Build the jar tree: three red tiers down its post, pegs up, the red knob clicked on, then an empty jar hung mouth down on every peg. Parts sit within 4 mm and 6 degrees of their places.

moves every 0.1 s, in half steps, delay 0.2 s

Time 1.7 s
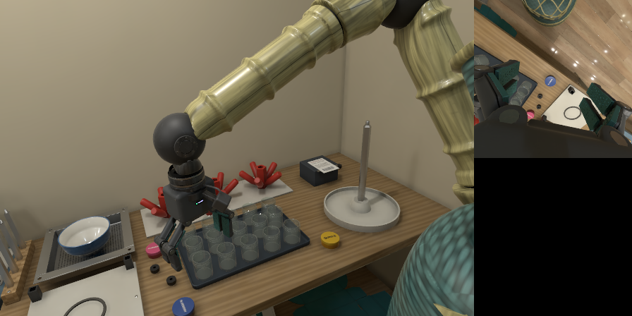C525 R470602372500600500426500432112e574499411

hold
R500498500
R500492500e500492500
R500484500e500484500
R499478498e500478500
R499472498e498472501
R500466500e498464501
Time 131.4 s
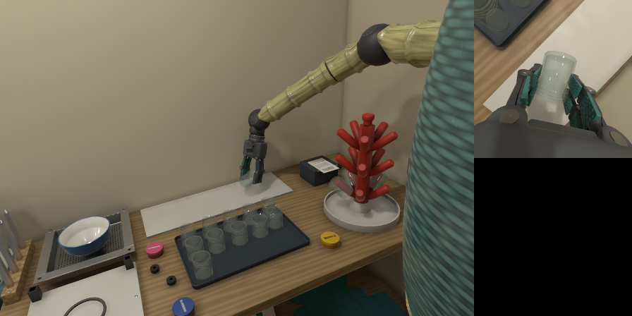C525 R499651527478594475423499563050e599530490

R499526496
R499516498
hold
hold
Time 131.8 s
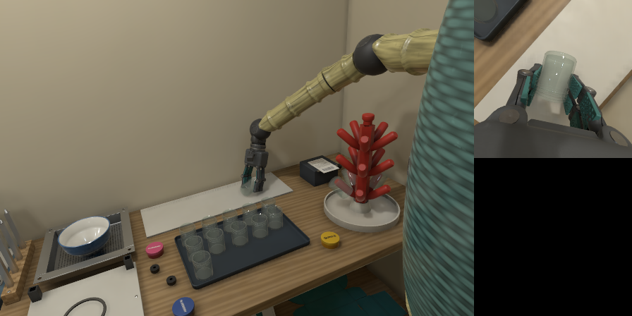C525 R499660527477594475425499566050e596537489

R499500498500500500516
hold
R500500500
hold
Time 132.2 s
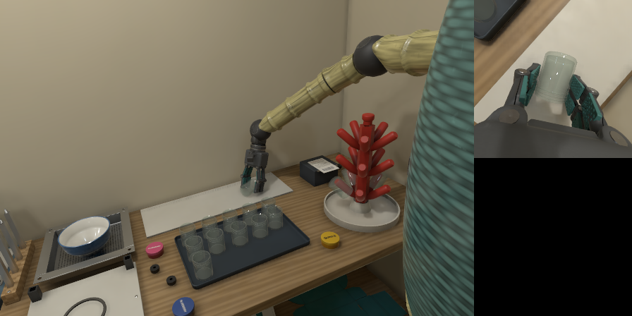C525 R499660527477594475425499566065e596537489

hold
R499498498503500497500
R497496497507500494500
R494494493513500488500
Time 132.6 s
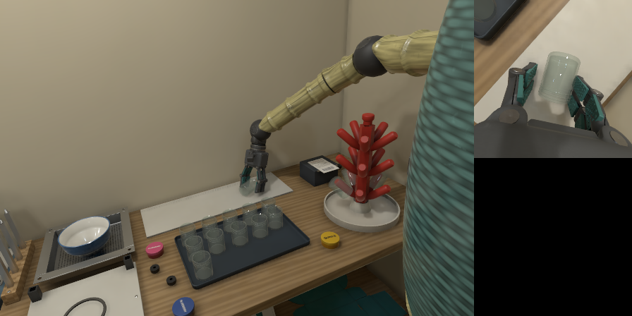C525 R499660527477594475425499566066e596537489

R493496491520500482500
R490496488525500478500
R490494488527500476500
R491494490527500476500
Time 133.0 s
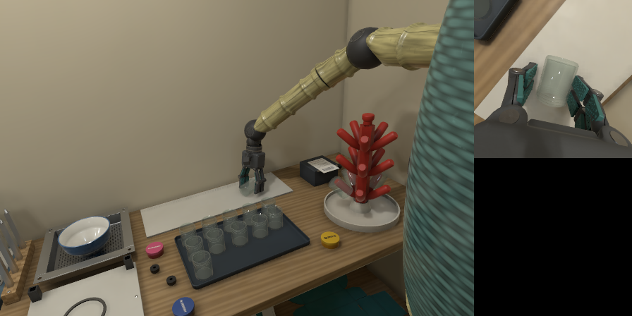C525 R498660526487598486425499566066e591531488

R491496490527500476500
R493498490527500476500e414458468
R493498490527500476500e409466463
R491498490525500477500e414474460
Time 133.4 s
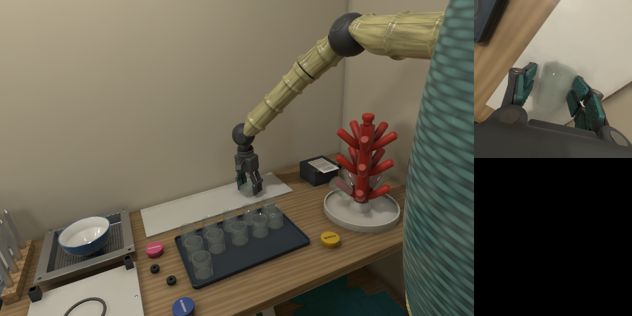C525 R496659524502600503425499566066e576521484

R492496492521500480500e423486463
R494498493517498485500e449492473
R497500497512498490500e466496481
hold
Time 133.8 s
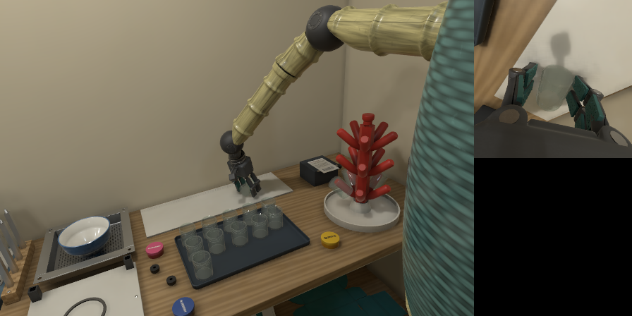C525 R495659522518596521425500566066e558515477

R499498498
hold
R499500498500500500475
hold
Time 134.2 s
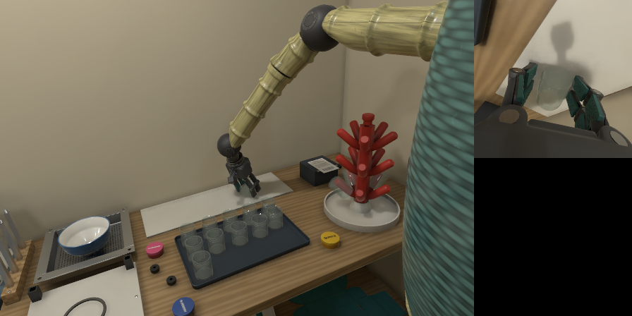C525 R494659522522594526424500565066e554514474

R500500500
hold
hold
hold
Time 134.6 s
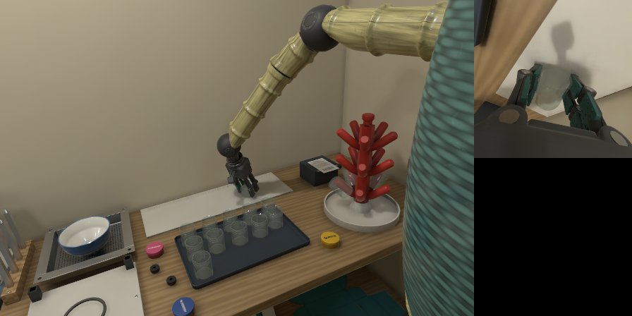C525 R494659521522594526424500565050e554514474

R499486498
R499468498
R503440495493496496500
R509418487486490494500
R521416471478486489500
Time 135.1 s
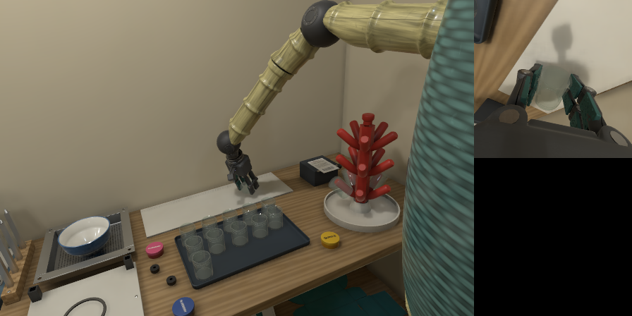C525 R494654521522594526424500565050e555511474

R533424454472482487500
R540436441469480486500
R547446431470480483500e540460510
R553456423470480481500e533464505
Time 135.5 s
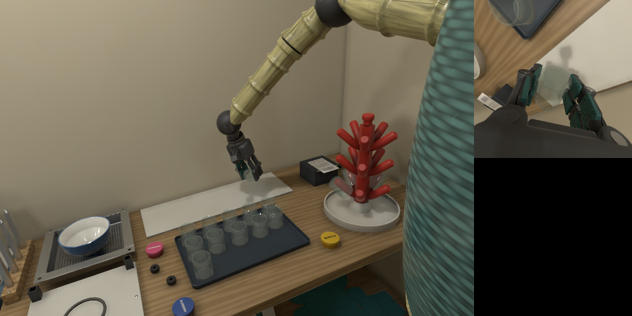C525 R500637514527595513417516554050e565500478

R558460419470480481500
R562466416470480481500
R565472413470480481500
R567476413470480481500
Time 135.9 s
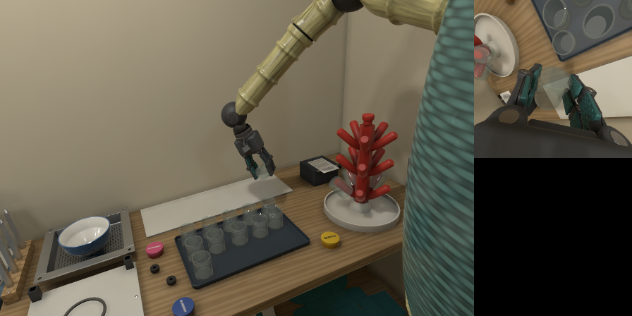C525 R512628497538592498413536535050e573491480

R567478413472482481500e519488503
R567482413472482481500e515490502
R569484412471482479500e514498504
R574486415471482479500e512504505
